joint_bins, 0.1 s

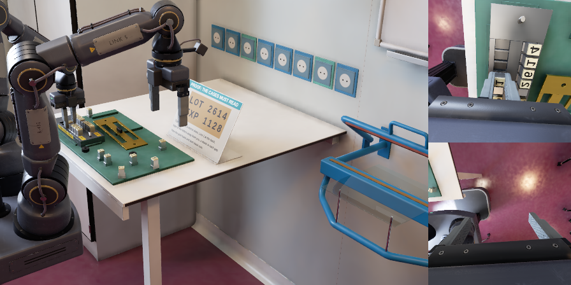R joints 27 -7 10 71 -19 109 -24, 294 -421 338, 0 0 -100, 0 -100 0, 110. L joints -42 11 -62 117 -12 51 78, 346 325 49, 0 0 -100, 100 0 0, 17. Torso joints 510. Base. Camera -364 -1476 818, 55 73 -41, 80 -60 1

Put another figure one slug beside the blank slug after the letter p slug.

128 128 128 128 128 128 128 255 128 128 128 128 128 128 128 65 128 128 128 128
